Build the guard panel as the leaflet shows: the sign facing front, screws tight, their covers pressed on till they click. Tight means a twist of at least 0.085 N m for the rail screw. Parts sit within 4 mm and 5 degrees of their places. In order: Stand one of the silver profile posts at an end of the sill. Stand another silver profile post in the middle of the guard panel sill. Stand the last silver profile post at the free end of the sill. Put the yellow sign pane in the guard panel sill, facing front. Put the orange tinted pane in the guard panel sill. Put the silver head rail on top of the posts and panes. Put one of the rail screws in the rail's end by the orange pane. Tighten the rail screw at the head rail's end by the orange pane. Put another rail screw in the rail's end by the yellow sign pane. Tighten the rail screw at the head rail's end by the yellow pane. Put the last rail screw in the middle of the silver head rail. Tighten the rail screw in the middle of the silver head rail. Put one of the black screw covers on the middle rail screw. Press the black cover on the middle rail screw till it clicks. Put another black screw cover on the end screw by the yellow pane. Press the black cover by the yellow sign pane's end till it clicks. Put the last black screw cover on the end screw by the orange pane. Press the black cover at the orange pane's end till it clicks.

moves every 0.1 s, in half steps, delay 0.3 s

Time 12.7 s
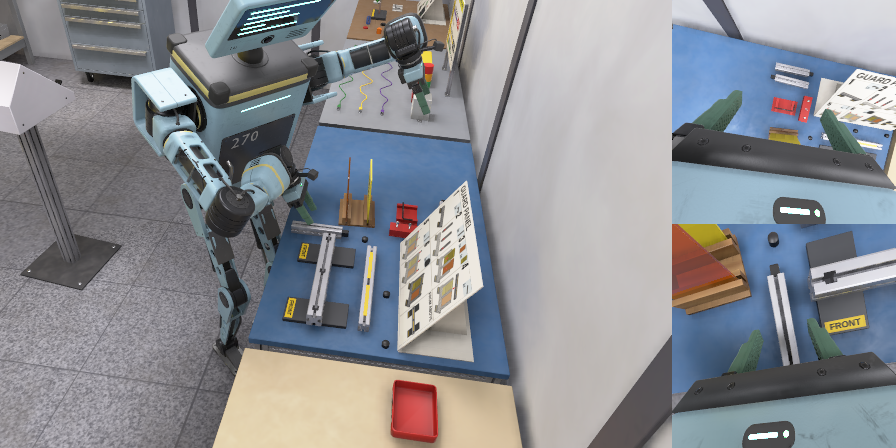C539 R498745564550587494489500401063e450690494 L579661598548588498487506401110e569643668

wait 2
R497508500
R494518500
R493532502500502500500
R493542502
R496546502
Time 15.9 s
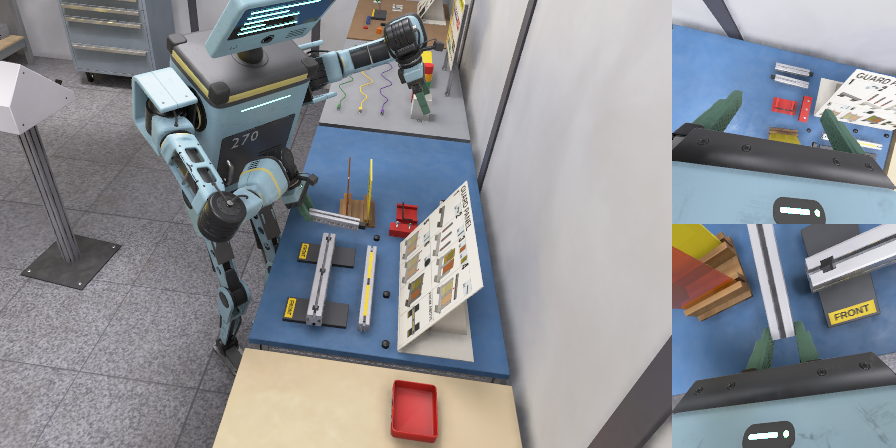C539 R498743564545589504476517404030e444692490 L579661598548588498487505401110e569643668

R508432494555538527500e468500484
R510434493553536531500e477498489
R512438490551534534500
R516450483549534538500
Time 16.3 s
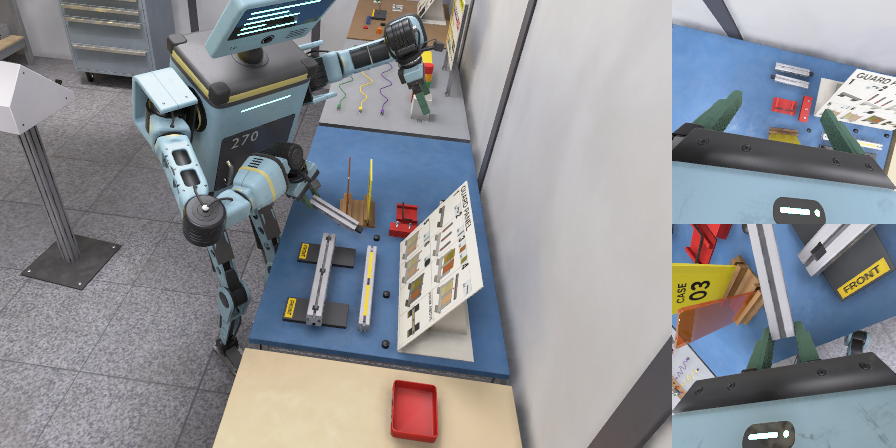C539 R499728563535589531447546429030e435691484 L579662598548588498487506401110e569643668

R522462474548532540500
R527476462548530542500
R533486457545530545500
R534494455542526545500
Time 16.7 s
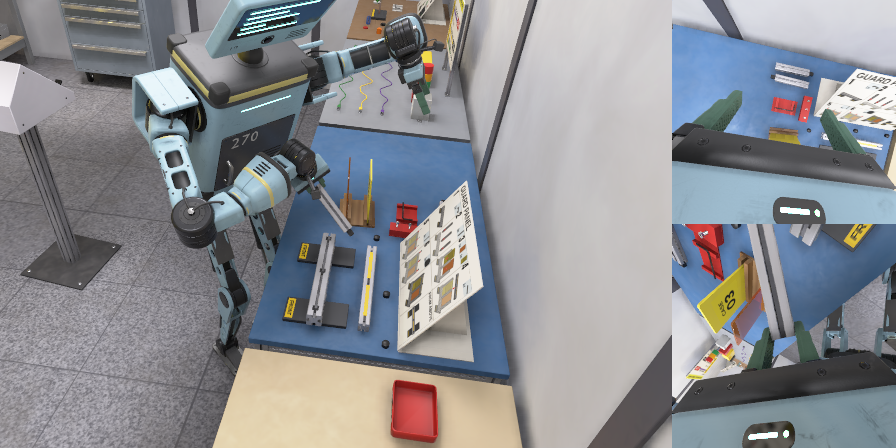C539 R502715560524579556419548466030e431691483 L579661598548588498487506401110e569643668

R533498457540522545500
R524506465531516540500
R513514474522510535500
R504520487511504527500
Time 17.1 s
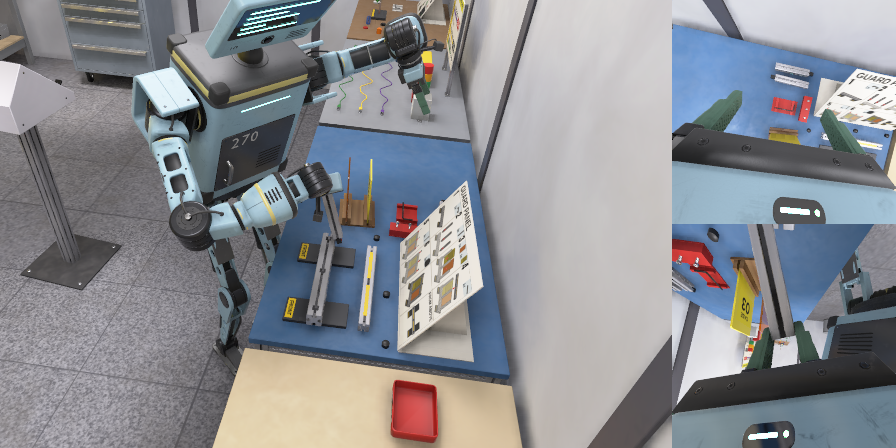C539 R509712550515562577403524499030e431695484 L579661598548588498487506401110e569643668

R497522497503502517500
R494524500
R493524502496498510500
hold
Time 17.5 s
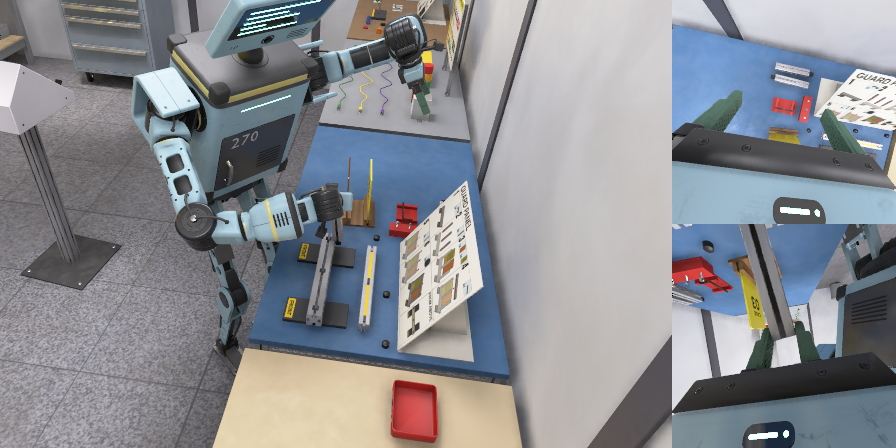C539 R514711544511549587401504510031e433697486 L579661598548588498487506401110e569643668

R493526502
hold
hold
hold
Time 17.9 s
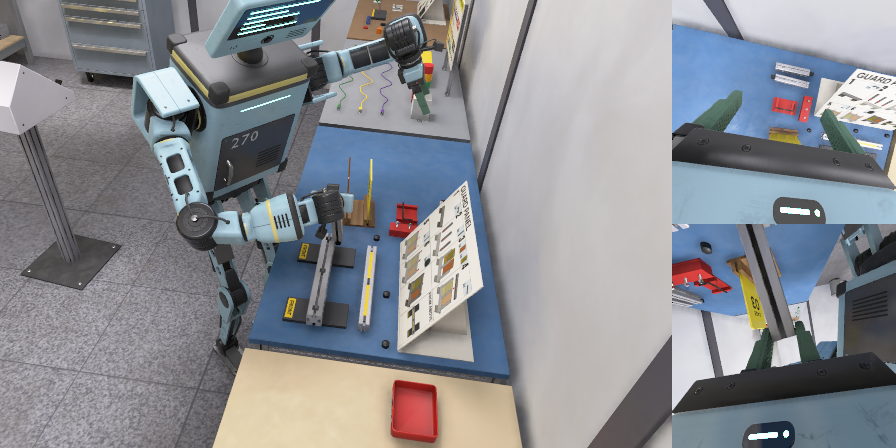C539 R514711544511548587401502511031e433697486 L579662598548588499487506401110e569643668

R499516501
R504508501
R508498500
R511490500
R510480501
R507476501
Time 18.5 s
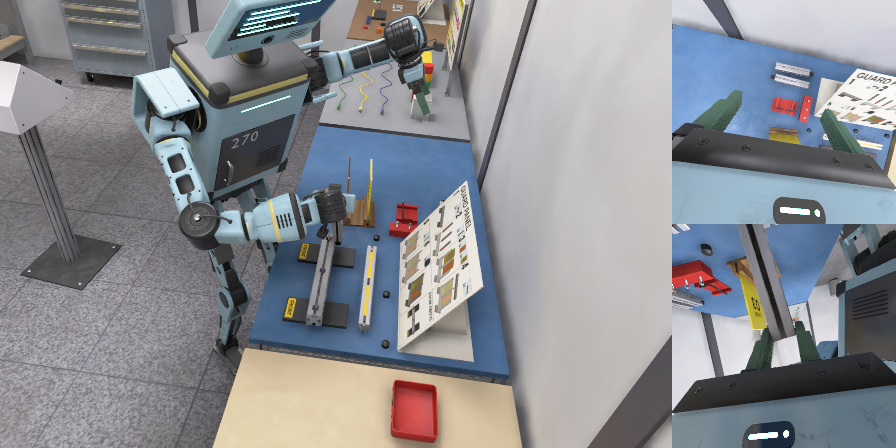C539 R515711544509549587401500511031e435696487 L579662598548588499487506401110e569643668

R504476501
R499476501
R490478502
R486482500
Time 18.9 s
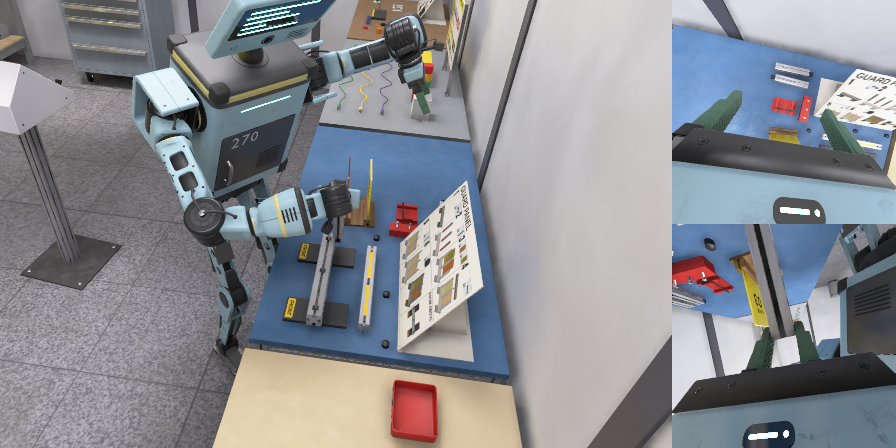C539 R517707544508550586401499510030e438693487 L579661598548588498487505401110e569643668

R484488502
R484492502
R489496500
R492498500
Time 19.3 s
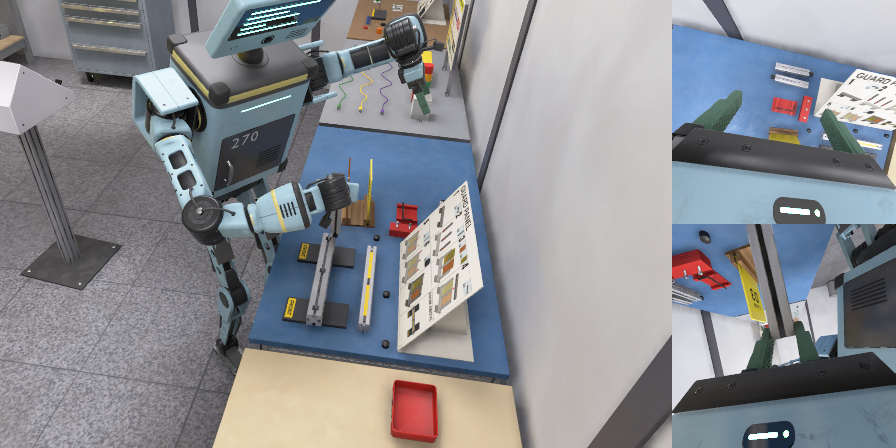C539 R515703544508550586401499510030e438691486 L579661598548588498487505401110e569643668

hold
hold
hold
hold
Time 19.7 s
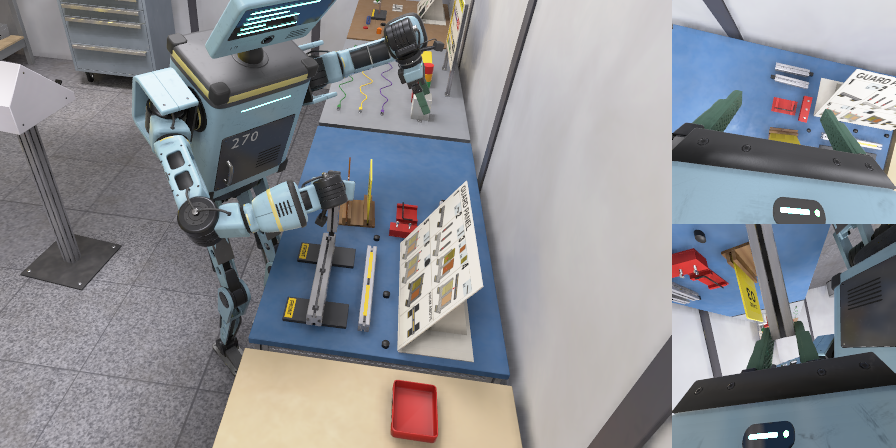C539 R513702544508550586401499510030e435691485 L579661598548588498487506401110e569643668

hold
R499502501
R497504500501502501500
R496506499
R493508499500502500500
R493508499
R493508499500502500500
R496508499
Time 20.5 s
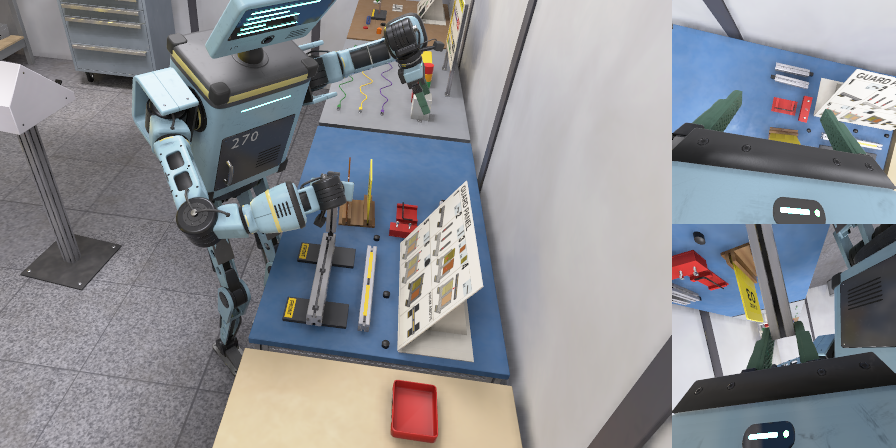C539 R513703544508550586401498511030e434692484 L579661598548588498487506401110e569643668

R497508500
R500510500
R500510500
R500510500
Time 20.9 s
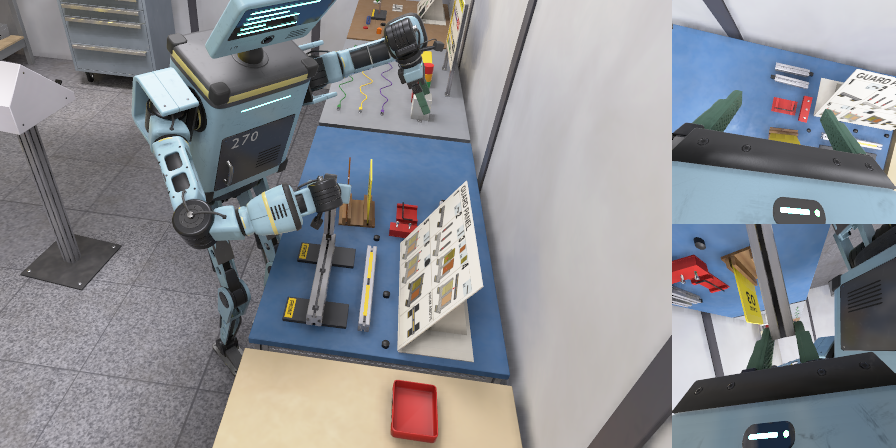C539 R511705544510550586401498512030e432693484 L579661598548588498487506401110e569643668

R500512500
R500512500
R500510500
R500510500
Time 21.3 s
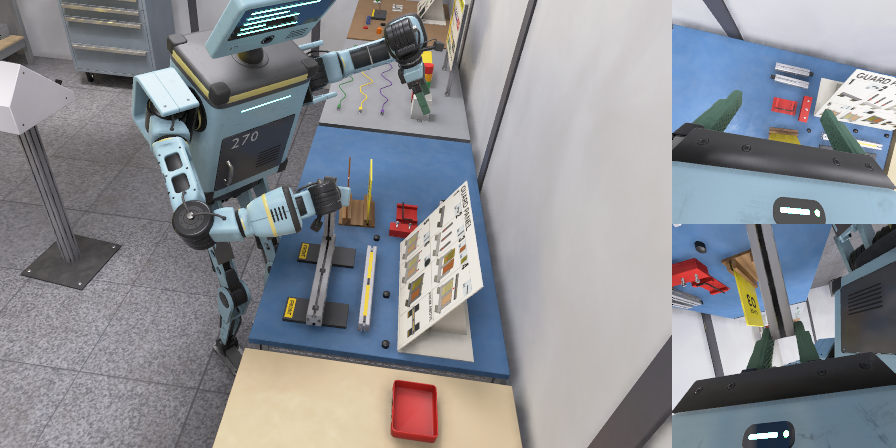C539 R511707544510550586401498512030e432694484 L579661598548588498487506401110e569643668

R500512500
R500512500
R500510500
R500510500
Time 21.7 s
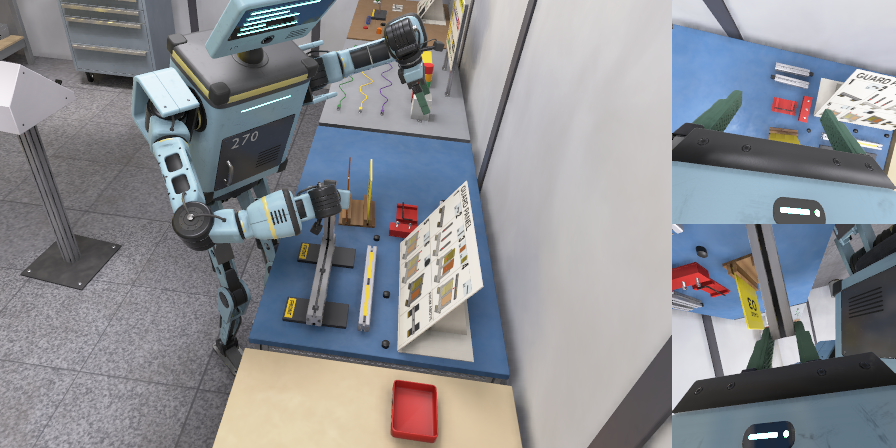C539 R511709544510550586401499512030e432695485 L579661598548588498487506401110e569643668

R500510500
R499512501
R500500500
hold
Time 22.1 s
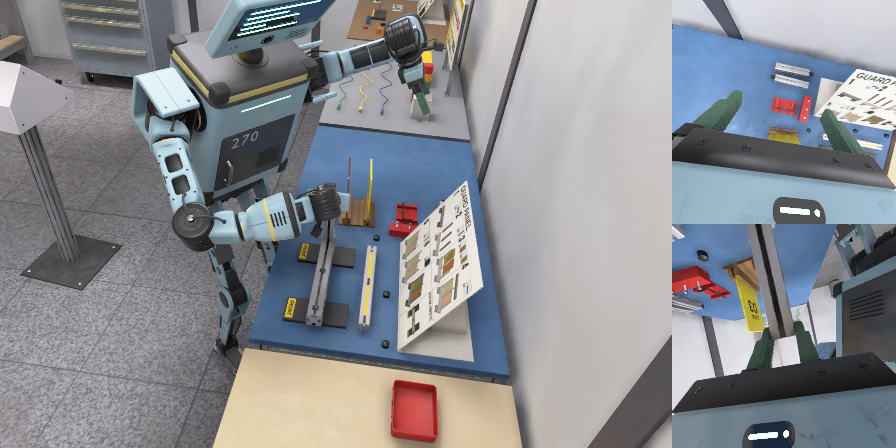C539 R511711544510550586401499512030e431696485 L579661598548588498487506401110e569643668

hold
R499500501500500500500
hold
hold
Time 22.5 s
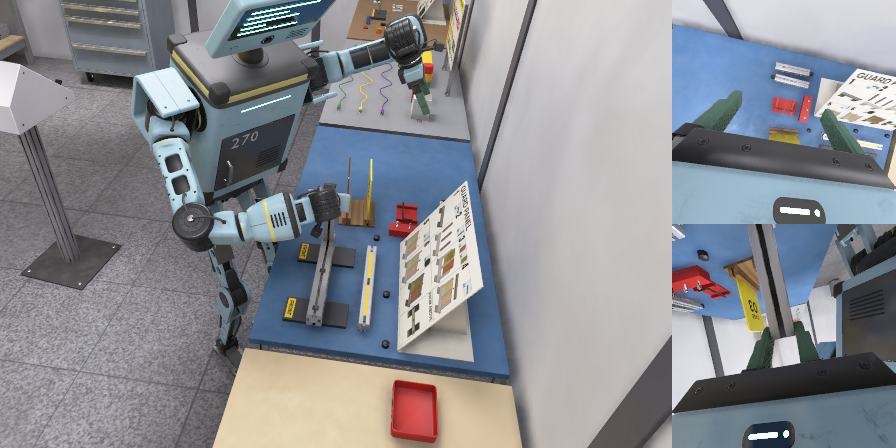C539 R511711544510550586401499512030e432696485 L579662598548588499487506401110e569643668

R499500501500500500518
hold
hold
hold
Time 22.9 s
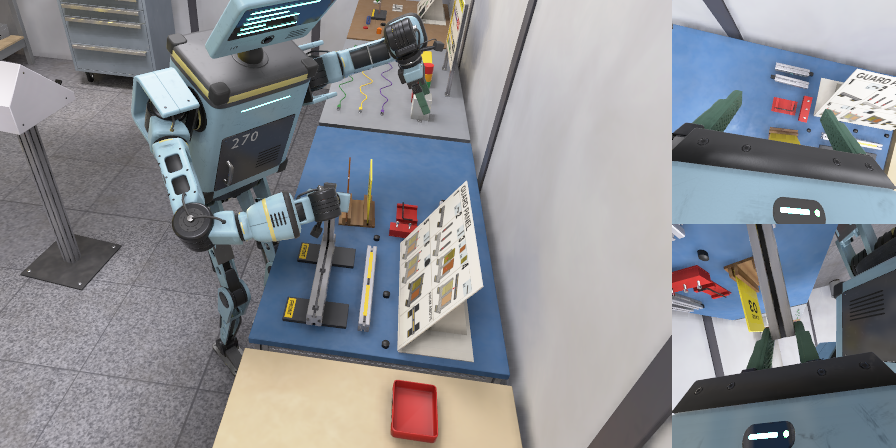C539 R511711544510550586401499512030e431696485 L579661598548588498487506401110e569643668

L500502500
R500494494 L506512500494494503500
R500488489 L513528498489488506500
R499478480 L523552496479478511500
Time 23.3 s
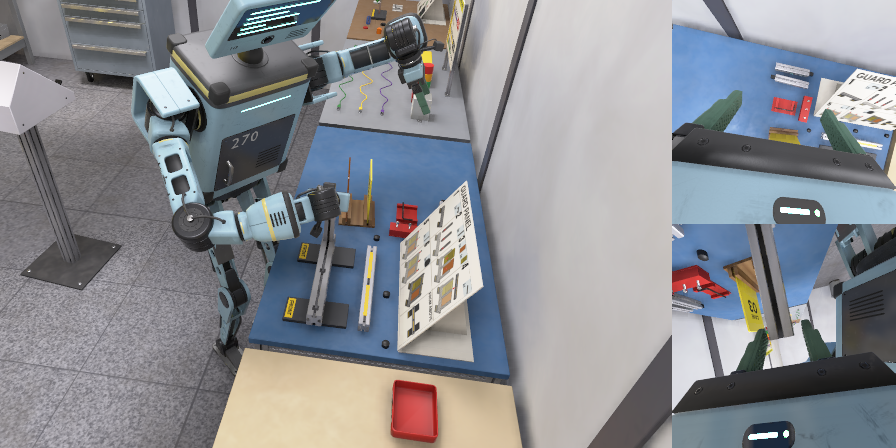C539 R511711544510550586401499512048e431696485 L579661598548588498487506401110e569643668

R495470473 L531574496471468516500
R483468459493498499500 L538594495465458522500
R470474447483496498500 L545604493461452527500
R453484436472494495500 L546608491460450528500
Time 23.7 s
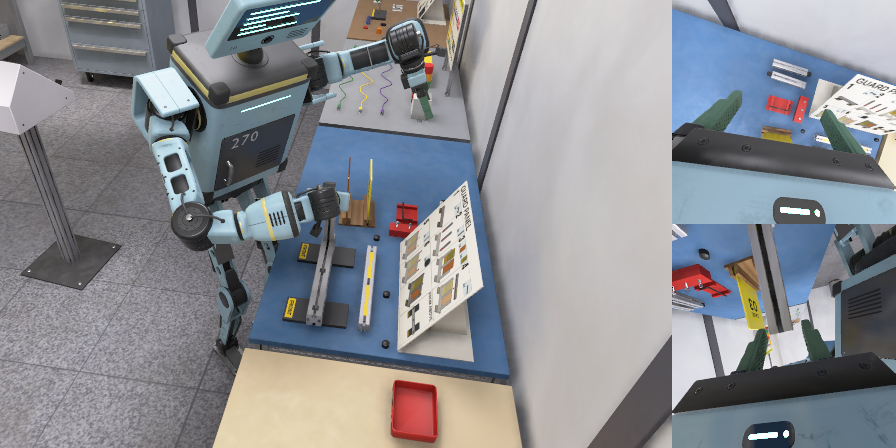C539 R511709542510550586401499512048e431695484 L582668597544590495496497400110e568647671

R434496427460492493500 L546610491463448531500
R418504418450488492500 L545608493466448534500
R409510409443486493500 L545610493466448536500
R407512407440484493500 L546610491467448538500
